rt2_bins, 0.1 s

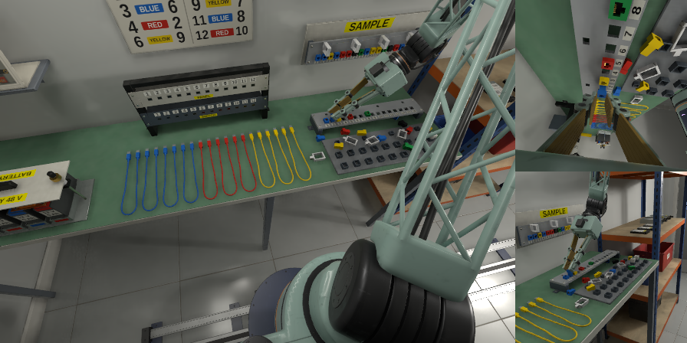R 666 -263 940, 0 70 -71, -100 -1 0, 20. Base. Camera 48 195 1579, 53 -12 -84, -22 -98 0

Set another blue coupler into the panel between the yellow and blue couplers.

0 128 128 124 128 128 128 236 128 128 128
